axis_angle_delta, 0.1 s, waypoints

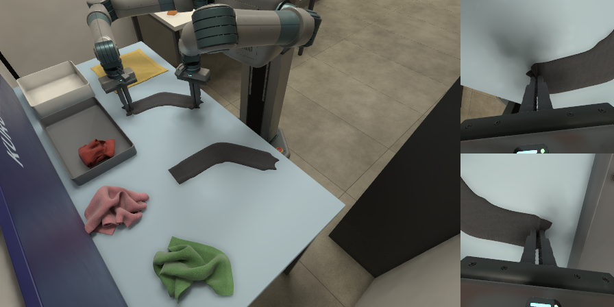R 560 -259 15, 1 0 -100, 97 -23 0, 7. L 347 -59 14, 0 0 -100, 33 -95 0, 4. Base. Camera 944 610 765, -48 -39 -79, -63 78 0

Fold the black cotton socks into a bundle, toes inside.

right position: 0.0 0.3 1.2; rotation: -0.49 0.60 0.63 0.7; gripper: 0.8
left position: 0.2 0.3 1.2; rotation: -0.04 0.17 0.98 0.6; gripper: 0.2
base: 0.0 0.1 0.0
